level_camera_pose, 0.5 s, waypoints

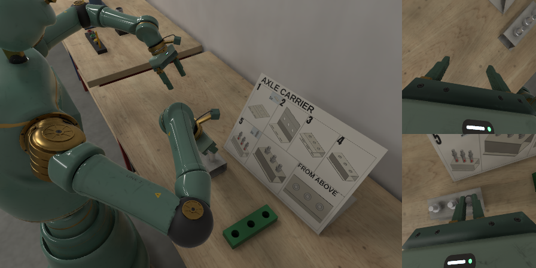R 21 675 601, 46 84 28, 53 -1 -85, 15. L -107 632 912, 43 88 -21, -44 1 -90, 86. Base. Camera 785, -1 71 70, 100 2 0
R505669400546584528553499415015 L473658478543588479456501410086 B500500500

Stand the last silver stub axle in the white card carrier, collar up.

R505677400546584529554500416000
